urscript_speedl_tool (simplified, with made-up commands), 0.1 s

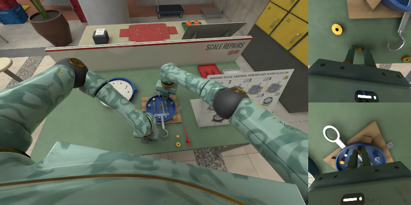R 70 581 401, 0 100 0, 96 0 -28, 14. L -35 612 154, 1 100 -1, 99 -1 -15, 27. Base. Head 9 58. Camera 632, 0 85 53, 100 0 0

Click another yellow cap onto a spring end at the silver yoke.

right: speedl(in_tool([0.001, -0.002, 0.026, 0.00, 0.00, 0.00]), a=5)
right: rq_move(255)
left: speedl(in_tool([-0.003, -0.001, 0.009, 0.00, 0.00, 0.00]), a=5)
left: rq_move(193)
set_base([0.000, 0.000, 0.00])
set_head([0.00, 0.00])
